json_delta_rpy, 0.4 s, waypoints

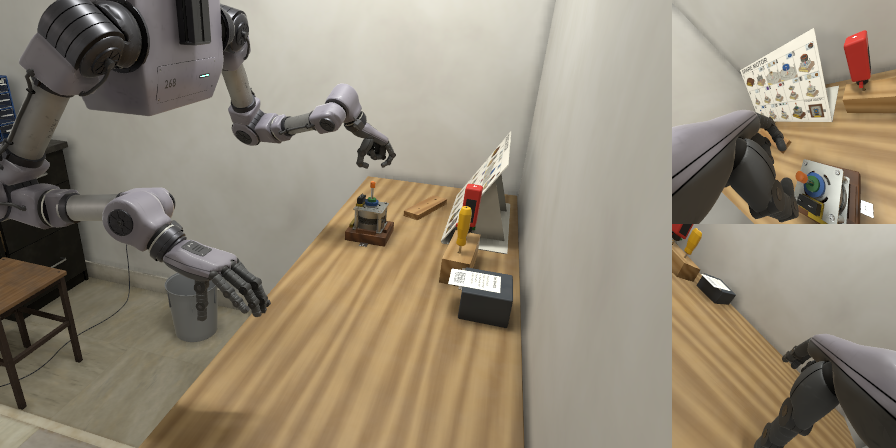R 323 -291 177, 35 -8 -93, 93 13 34, 96, tips 15 -12 123, 26 105 124, 5 106 125, -16 106 122, -40 102 103. L 384 438 218, 0 0 -100, -71 -71 0, 21, tips 13 -21 109, 23 -72 110, 5 -43 74, -11 -40 66, -27 -38 59. Base. Camera 698 -911 658, -27 87 -41, 95 31 3

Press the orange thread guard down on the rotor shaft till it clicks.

{"right": {"position": {"x": -0.1, "y": -0.3, "z": -0.2}}, "left": {"position": {"x": -27.7, "y": -32.2, "z": 41.5}, "rotation": {"roll": -0.1, "pitch": 0.1, "yaw": 0.0}, "grip": 0.27, "thumb": {"thumb_x": 1.0, "thumb_y": 2.9, "thumb_z": -1.0}, "index": {"index_x": 0.3, "index_y": -3.3, "index_z": -0.4}, "middle": {"middle_x": 0.0, "middle_y": -0.1, "middle_z": 0.5}, "ring": {"ring_x": 0.0, "ring_y": 0.0, "ring_z": 0.3}, "little": {"little_x": 0.0, "little_y": 0.0, "little_z": -0.6}}, "base": {"forward": 0.0, "left": 0.1, "turn_left": 0.0}}
